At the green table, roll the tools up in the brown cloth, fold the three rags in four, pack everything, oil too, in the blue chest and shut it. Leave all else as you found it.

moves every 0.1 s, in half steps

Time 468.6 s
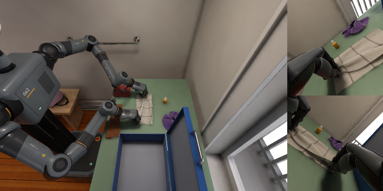C549 R485699371535594499594465497000t516540624i524551625m506549625r487548621e409655289 L495700421518598500402518503000t515463624i523456623m506449625r487453621e403626484

R499504498 L500500500
hold
hold
hold
L500502500499500506500
L500504500500500510500
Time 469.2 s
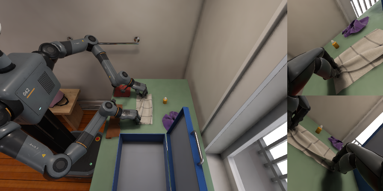C549 R485699370534594499594466497000t516540624i524551625m506549625r487548621e409655289 L495701421516599500401516503000t515463624i523456623m506449625r487453621e404626484

L502504499500500513500
L502506499502500514500
L502504499500500513500
L500504500499500511500e513486494
hold
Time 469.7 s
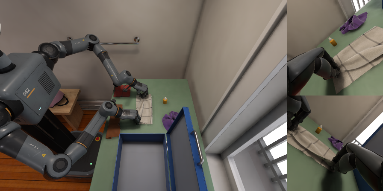C549 R485699370534594499594465497000t516540624i524551625m506549625r487548621e409655289 L495702420505600500400505504000t515463624i523456623m506449625r487453621e407623482

L500500500500500503500
hold
hold
Lr500499500
Lt503488495i500498500m500499498r499493501
Lt502506499i502482503m500487500r499483501
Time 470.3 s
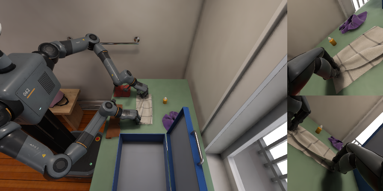C549 R485699370534594499594465497000t516540624i524551625m506549625r487548621e409655289 L495702421503600500400503504000t515462624i523456623m506449625r487451621e407623482

Lt502518500i503472502m500482500r498476500
Lt502520501i502474501m500480500r498483500
Li502483499r499491499
Li501492500r499494499
Li500495500
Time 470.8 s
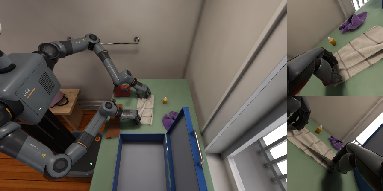C549 R485699370534594499594465497000t516540624i524551625m506549625r487548621e409655289 L495702420503600500400503504039t517481624i526426625m506426624r485427621e407623482

hold
hold
hold
L497500500
L494502499i500500499
L493502501i500501500
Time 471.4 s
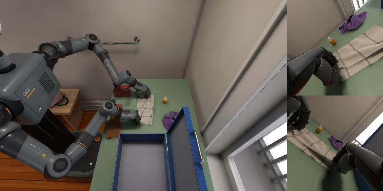C549 R485699370534594499594466497000t516540624i524551625m506549625r487548621e409655289 L494702420503600500400504504041t517482624i526423624m506425624r485424621e407623482

L493502501
L496502501i500501500
L496502501i500501500
L493502501i500501500
L493502501
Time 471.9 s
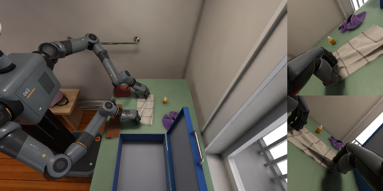C549 R485699370534594499594465497000t516540624i524551625m506549625r487548621e409655289 L492702421504600500400504504041t517482624i526425625m506425624r485424621e406623483

L494502499
L494502499
L494502499
L493502501
L493502501
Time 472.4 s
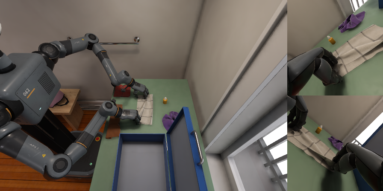C549 R485699370534594499594466497000t516540624i524551625m506549625r487548621e409655289 L491703421504600500400504504040t517482624i526425625m506425624r485424621e405623483

L494500499
L494500499
L494502499
hold
hold
hold
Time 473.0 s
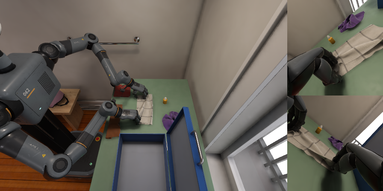C549 R485699370534594499594465497000t516540624i524551625m506549625r487548621e409655289 L490703421503600500400503504040t517481624i526425625m506425624r485424621e405623484

R497500500501500504500t503516494i499490496m500495497r500502500
R497500500500500510500t502505497i500500499m500504499r499508500 L500500500
R497500500502502512500t501492499i501514501m500513500r499513501 Lt500500499
R496500501502500512500t501488500i501516501m500516501r499516501 L498498501
R493502501500500513500t500487500i501512499m500513499r499511500
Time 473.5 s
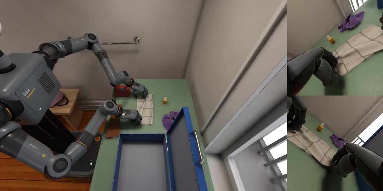C549 R484700370526597499597474497016t517532623i525565626m506563626r486563622e410655289 L489703421503600500400503504040t517481623i526425625m506425624r485424621e405623484

R494500499499500511500t500493500i500504499m500506499
R496500501500500510500m500501499r500502499 L501498502
R497500500502500512500 Lt500500501
R496500501500500513500 L500496500502498499500
R494500499500500510500e508490501
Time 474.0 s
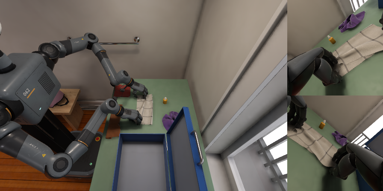C549 R483700371515599500599485497022t517527623i525566625m506566624r486566621e410654290 L489702421504600500400504503040t517482624i526425625m506425624r485424621e404622484

R497500500499500506500
hold
hold
hold
R496500498501500504500 L494500502
R492500499 L487500503500502503500
